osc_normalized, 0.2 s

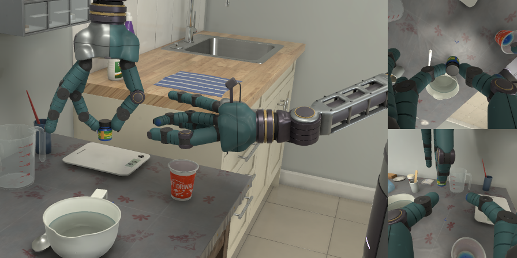R 684 -227 207, 95 28 -10, 28 -96 0, 61, tips 0 -46 232, 37 160 210, 0 44 235, -37 160 210. L 802 -153 226, -2 7 -100, -86 -52 -2, 23, tips 0 27 231, 37 -125 232, 0 -24 234, -37 -125 232. Camera 225 861 641, 31 -89 -34, -93 -35 7

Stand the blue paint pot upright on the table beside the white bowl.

[-0.024, -0.199, 0.077, -0.043, 0.136, -0.006, 0.39, 0.000, 0.000, 0.000, 0.000, 0.006, -0.004, 0.000, 0.000, 0.000, 0.000, 0.006, -0.004, 0.114, 0.051, -0.091, -0.009, -0.017, 0.163, 0.92, 0.000, 0.000, 0.000, 0.000, 0.000, 0.000, 0.000, 0.000, 0.000, 0.000, 0.000, 0.000]
